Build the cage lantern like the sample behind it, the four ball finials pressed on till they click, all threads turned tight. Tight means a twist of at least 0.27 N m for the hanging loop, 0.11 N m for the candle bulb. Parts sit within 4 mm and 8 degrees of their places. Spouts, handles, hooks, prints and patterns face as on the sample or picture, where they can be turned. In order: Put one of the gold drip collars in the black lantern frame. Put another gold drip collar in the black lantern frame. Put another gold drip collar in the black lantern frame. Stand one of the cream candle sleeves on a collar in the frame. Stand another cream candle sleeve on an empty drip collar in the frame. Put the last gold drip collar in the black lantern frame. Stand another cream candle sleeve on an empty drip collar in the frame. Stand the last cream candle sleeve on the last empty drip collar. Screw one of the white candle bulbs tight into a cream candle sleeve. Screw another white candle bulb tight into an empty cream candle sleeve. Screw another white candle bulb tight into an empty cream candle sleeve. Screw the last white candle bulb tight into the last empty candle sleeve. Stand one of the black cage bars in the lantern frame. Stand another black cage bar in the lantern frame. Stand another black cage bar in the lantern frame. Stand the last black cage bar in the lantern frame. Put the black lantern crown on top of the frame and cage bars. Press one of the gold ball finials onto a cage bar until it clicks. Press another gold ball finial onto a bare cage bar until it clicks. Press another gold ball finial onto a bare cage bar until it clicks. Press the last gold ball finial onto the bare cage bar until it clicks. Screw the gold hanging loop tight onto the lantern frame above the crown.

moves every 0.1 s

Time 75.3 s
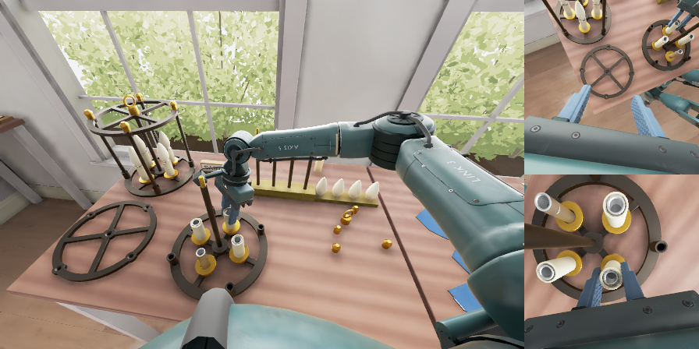C541 R479615329479596484439500579029e561548319 L374546308529591531573500432064e368529224

R500502500
hold
hold
R500500500500500500517
hold
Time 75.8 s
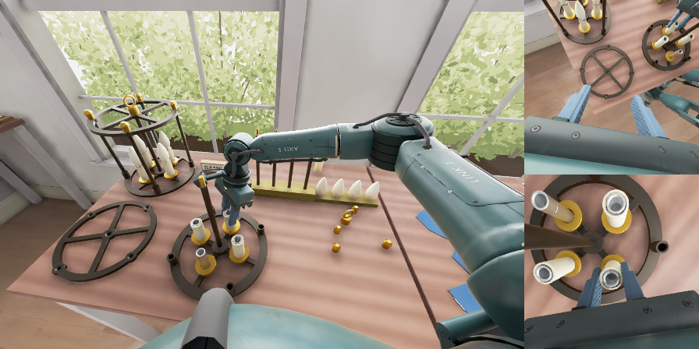C541 R479615329479596484439500579030e561549319 L374546308529591531573500432064e368529224

hold
hold
hold
hold
R500491500
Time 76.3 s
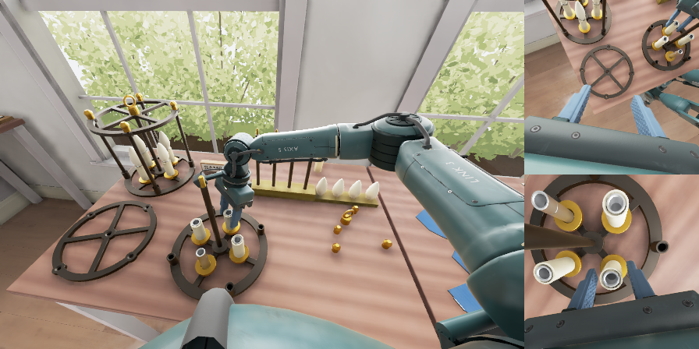C541 R479615329479596484439500579046e561549319 L374546308529591531573500432064e368529224

R501476500501499499500
R509464504502498498500
R522461509503496496500
R536466515504494495500
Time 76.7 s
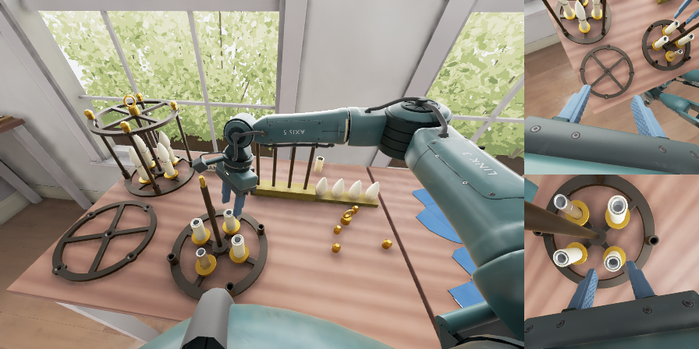C541 R483602331482597486437499577046e564541319 L374546308529591531573500432064e368529224

R545476517504492495500
R550485519503491496500
R552490519503490496500e534491491
R554494517503490496500e535493489
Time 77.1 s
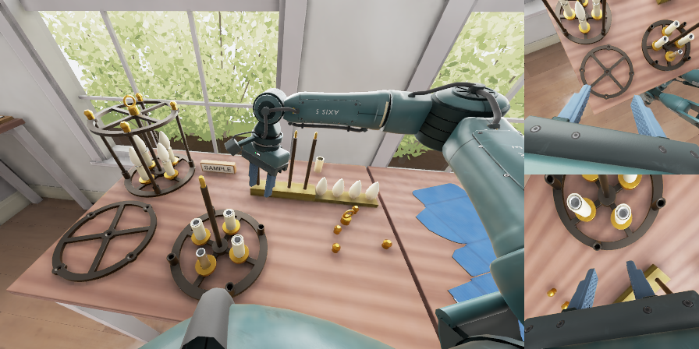C541 R504595338490599490427500568046e578536316 L374547308529591531573500432064e368529224

R555497516503490497500e535495487
R555501513503489497500e535499485
R556502512504489497500
R555504509504489497500
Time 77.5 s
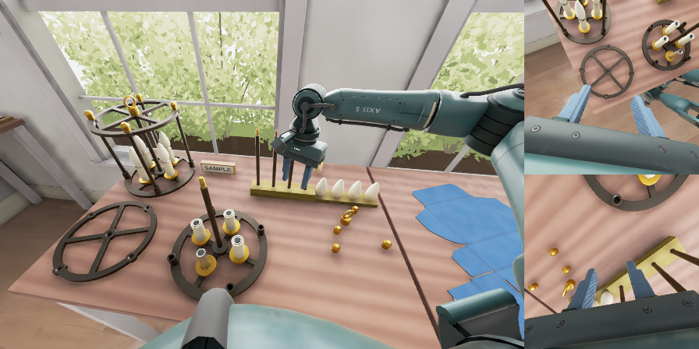C541 R528595344495600494417500556046e594536309 L374547308529591530573500432064e368530224

R555505508504489498500
R554507511504488498500
R552508518505487497500
R544508529505486497500
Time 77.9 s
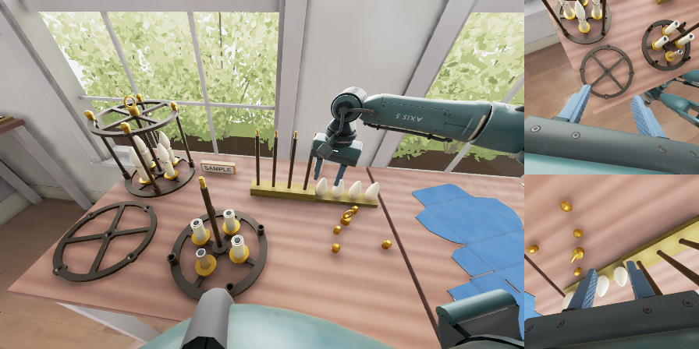C541 R549597348499600499410499543046e607538300 L374547308529591531573500432064e368530224

R534507541506485497500
R522506551507486497500
R510504556508487498500e478498518
R501503558508488498500e470501523
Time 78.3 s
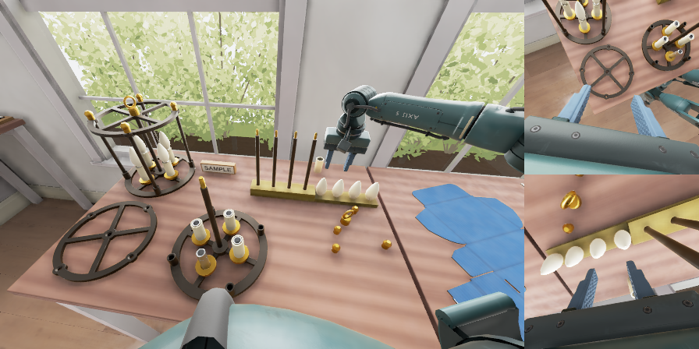C541 R562600369502600509402500521046e604539303 L374547308529591531573500432064e368530224

R496503558508490498500e464504525
R493508558508492499500
R492513557509495499500
R493519545508498499500
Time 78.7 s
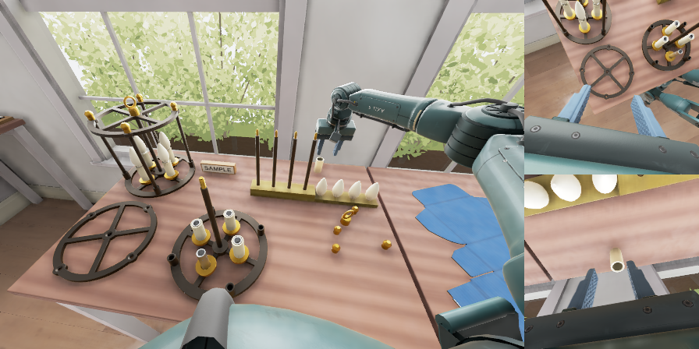C541 R561603390502598518401500510046e587543313 L374547308529591531573500432064e368530224

R495524528507502499500
R497521513505503500500
R497511505
R498502501501501500500
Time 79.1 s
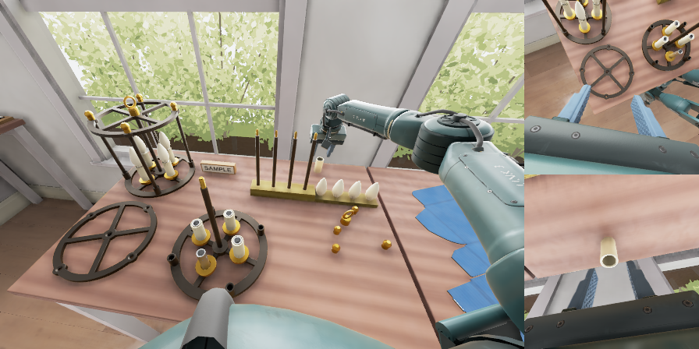C541 R560612400503597525401500512046e580548316 L374547308529591531573500432064e368530224

hold
hold
R501512500
R502524500
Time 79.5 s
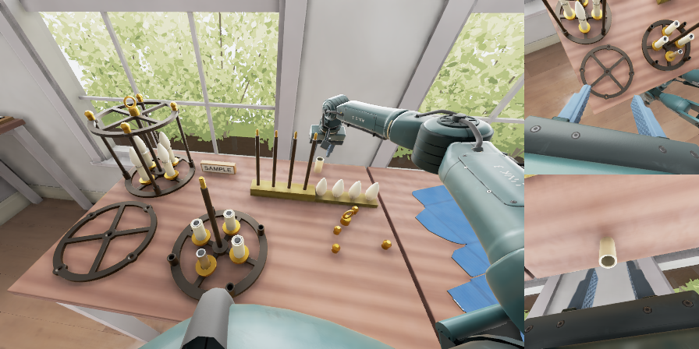C541 R560613401503597526401500513046e580549316 L374547308529591531573500432064e368530224

R501528500
R500523500
R500513499
hold
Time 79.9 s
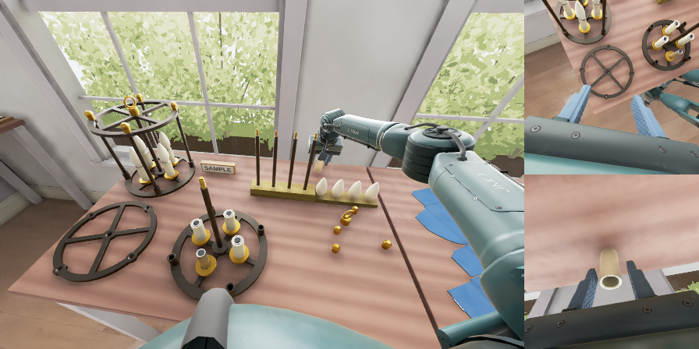C541 R560623400503597526401500513046e578553316 L374547308529591531573500432064e368530224

R500500500
hold
R500500500500500500479
hold
hold
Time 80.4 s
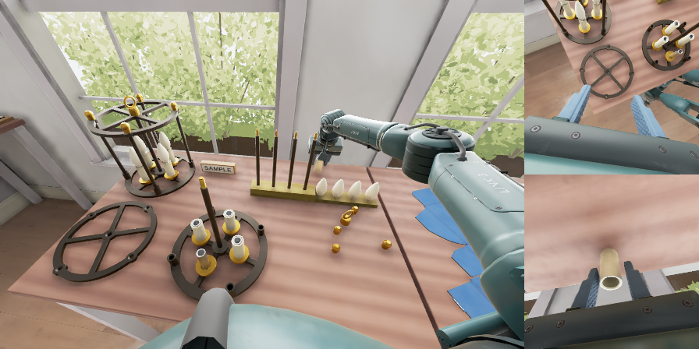C541 R560623400503597526401500513034e578553316 L374547308529591531573500432064e368530224

hold
hold
hold
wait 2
R501485496
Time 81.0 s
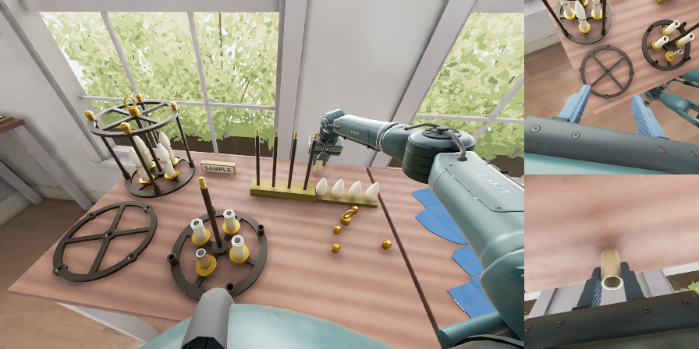C541 R560623400503597526401500513029e578553316 L374547308529591531573500432064e368530224

R502469491500499500500
R505458481500500500500
R508457472500502500500
R509457467500503500500
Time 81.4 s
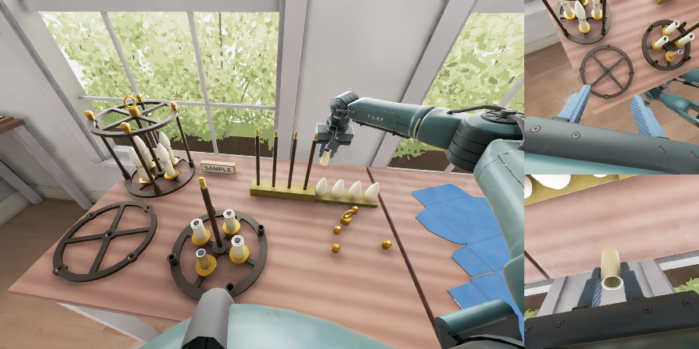C541 R563605391504596527401500514029e591544312 L374547308529591531573500432064e368530224

R508458464500504500500
R502462460500504500500
R495466457500504500500
R487472454e520486482
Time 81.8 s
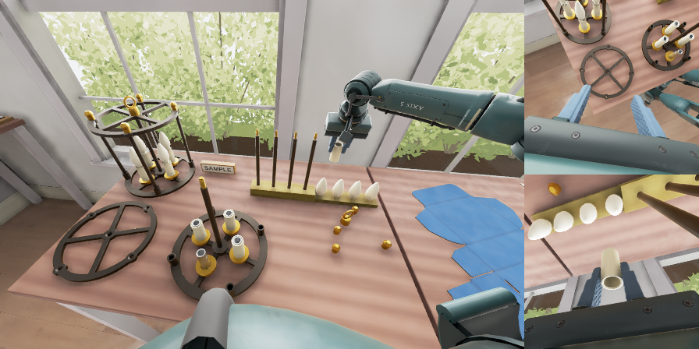C541 R562589374506596528402500519029e605536302 L374547308529591531573500432064e368530224

R480477453498502501500e514488486
R474482452e508491491
R471487453e504493495
R469491454e498493500
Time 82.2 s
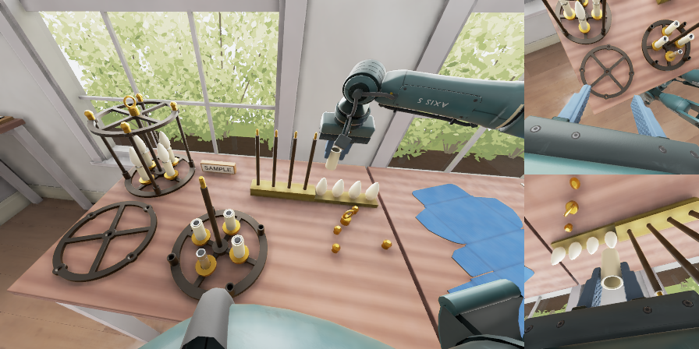C541 R553582357506596528402500520029e610532298 L374547308529591531573500432064e368529224

R467493453498500500500
R465495454
R463496456
R462497456498499500500
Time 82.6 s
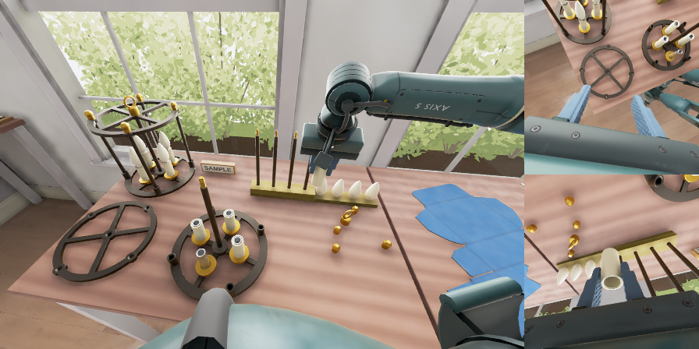C541 R536579335506596527402500520029e606529300 L374547308529591530573500432064e368529224

R461497458
R460497460e468485518
R459498462e463483518
R457498464
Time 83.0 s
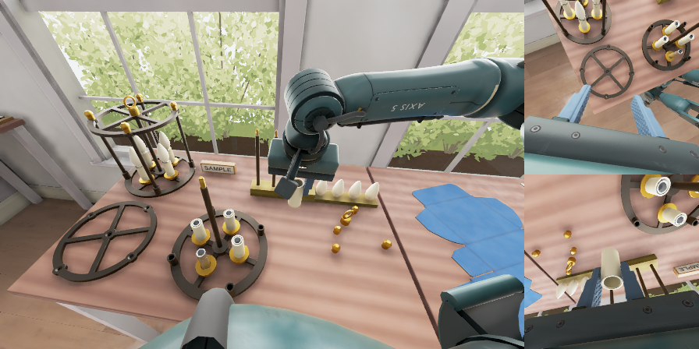C541 R519578319506596526402501519029e592523308 L374547308529591530573500432064e368529224

R455498467
R452498472
R449499477
R447500482e440492506
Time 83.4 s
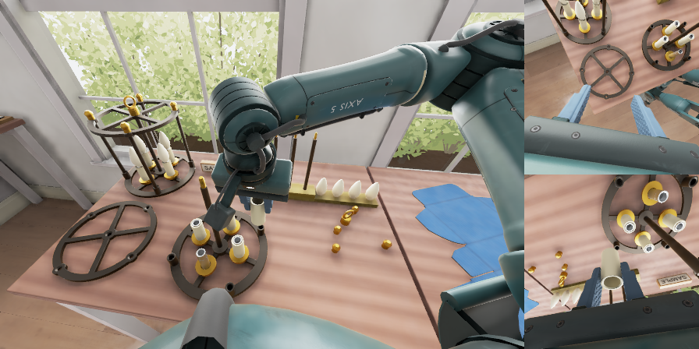C541 R500577308505596526402500519029e569519315 L374547308529591531573500432064e368529224

R446502487500500500500e440494502
R446507491501502500500e443499499
R448514493501505500500
R456526495501508501500
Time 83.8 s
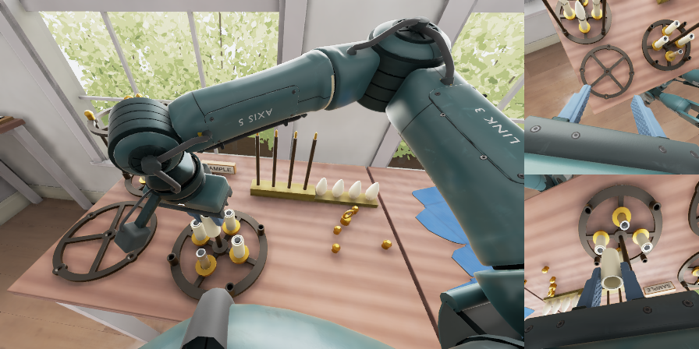C541 R475581303508596525403501524029e543518314 L374547308529591530573500432064e368529224

R466536497501511501500
R481538498501511501500
R493533500501508501500
R499519501500504501500
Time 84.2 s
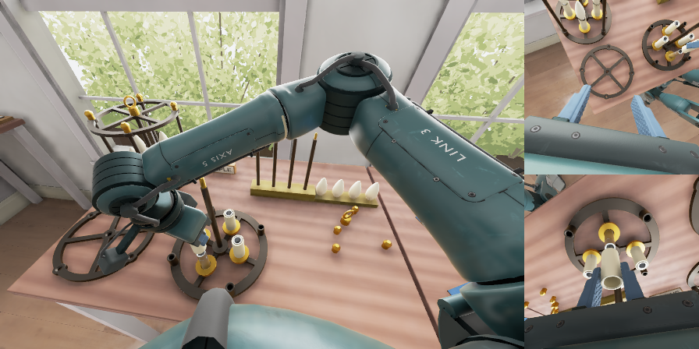C541 R467596302510596525407500537029e530526313 L374547308529591531573500432064e368529224

hold
R500500500
R500500500
R500501500
R499505500
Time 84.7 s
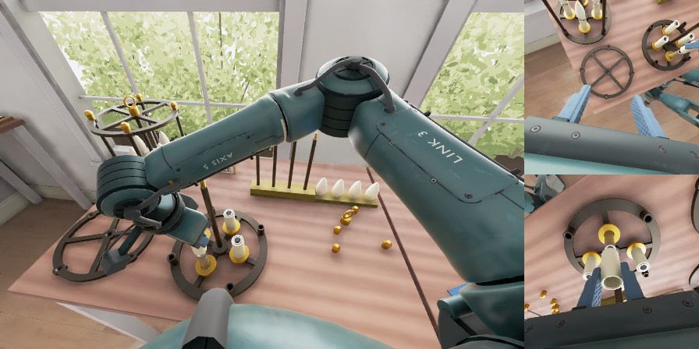C541 R467596303510596525407500538029e530527313 L374547308529591531573500432064e368529224

R499510500
R499511500
R500512500
R500517500
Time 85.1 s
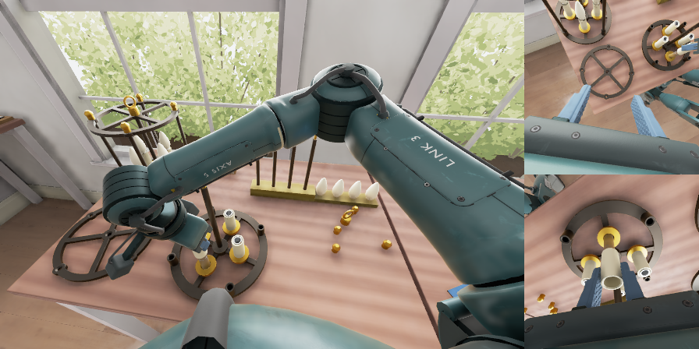C541 R467601303510596525407500538029e529530313 L374547308529591531573500432064e368529224

R500522499
R500525499
R500525500
R500522500
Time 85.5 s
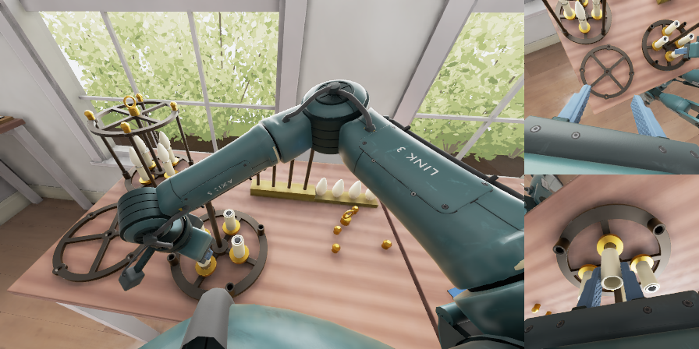C541 R467611302510596525407500538028e527535313 L374547308529591531573500432064e368529224

R500515500
R500508500
hold
hold
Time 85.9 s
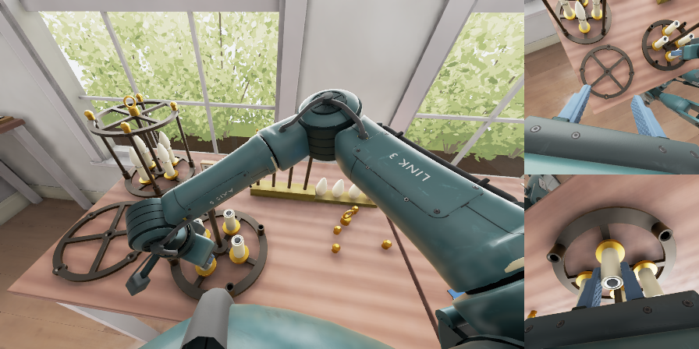C541 R467616303510596525408500538028e527538313 L374547308529591531573500432064e368529224

hold
R500500500500500500518
hold
hold
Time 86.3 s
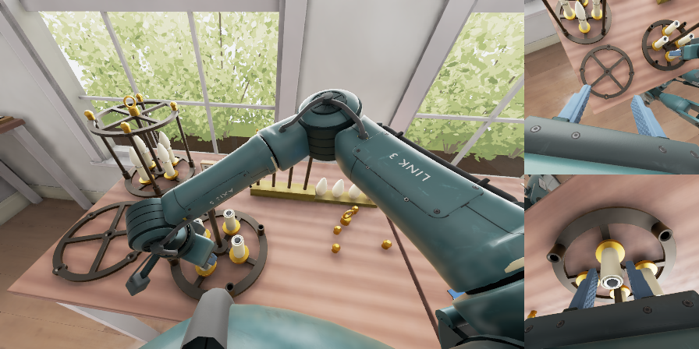C541 R467616303510596525408500538047e527538313 L374547308529591531573500432064e368529224

hold
R501491500500501500500
R501476500500502500500
R506463499499505500500
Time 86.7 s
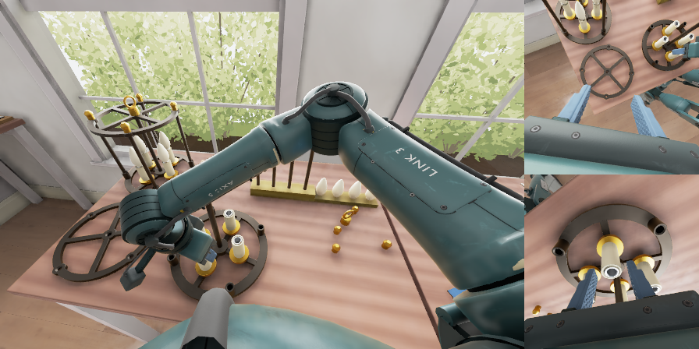C541 R467609302511596524408500540046e528535314 L374547308529591531573500432064e368529224

R517456498499510499500
R526454497499513498500
R531454497499514498500
R535458499498515498500
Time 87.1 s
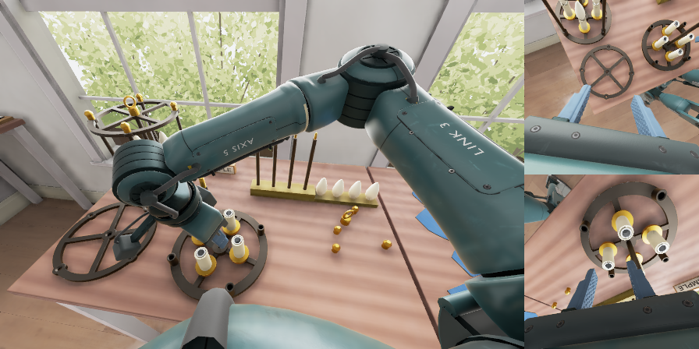C541 R479589301516597520417502556046e537525315 L374547308529591531573500432064e368530224

R539463504498516498500
R543469511498517499500e544482501
R545476517497518500500e548487499
R546482522496519501500
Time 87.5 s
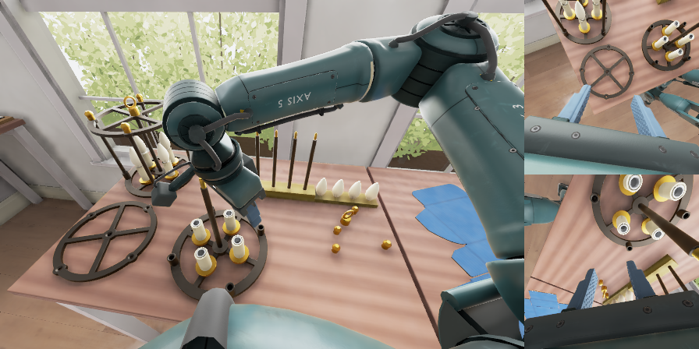C541 R497577306520597512434505575046e555517315 L374547308529591531573500432064e368529224

R545487525496519501500
R544491528497519502500
R543494530497519502500
R542497531497518503500
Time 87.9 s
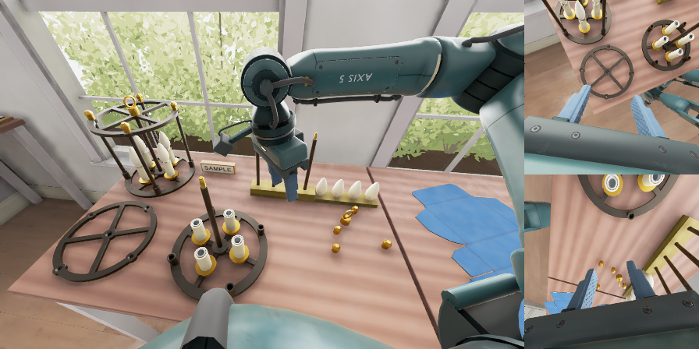C541 R514574317519598502454507589046e578519313 L374547308529591531573500432064e368530224

R542498532497518504500
R540500534498518504500
R539501535498518503500
R538503538498518503500e523507489
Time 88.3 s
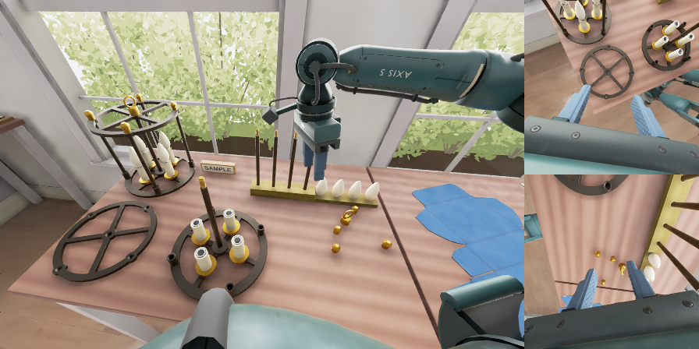C541 R534574333512599493483509598046e594524307 L374547308529591531573500432064e368530224

R536505539498517503500
R532508541499516503500
R528513543499516503500
R524521542499516503500
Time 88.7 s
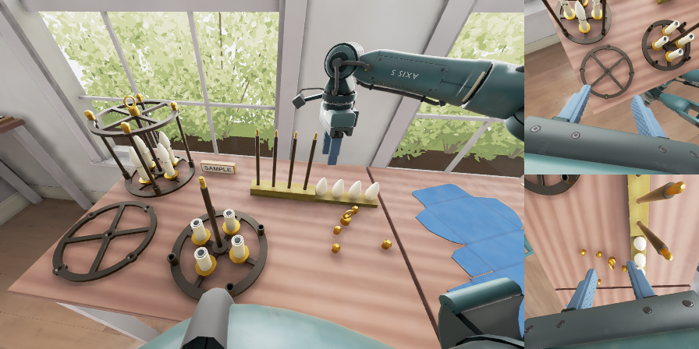C541 R547578350504599487507512599046e599528305 L374547308529591531573500432064e368530224

R520531537500517503500
R514540529500517503500
R509547519500517502500
R504547511500514502500
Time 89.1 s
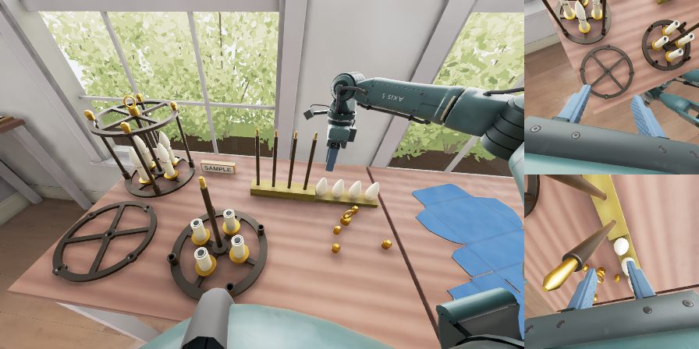C541 R553596361497599486531514594046e597536308 L374547308529591531573500432064e368529224

R501541505501510501500e499513502
R499527502501506501500
R498511500
R499502500
